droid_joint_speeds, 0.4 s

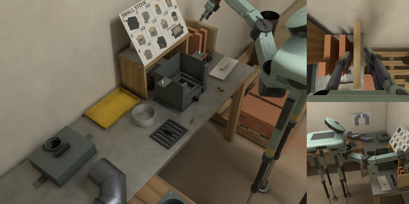R joints 58 103 -80 42 -82 81 -14, 874 -398 258, 44 0 -90, 0 -100 0, 42. Torso joints 613. Base. Camera -62 1156 1266, 48 -52 -71, -76 -65 -4

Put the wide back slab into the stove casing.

[0.05, -0.10, -0.04, 0.15, -0.04, -0.11, 0.07, 0.65, 0.000, 0.000, 0.000, 0.000]
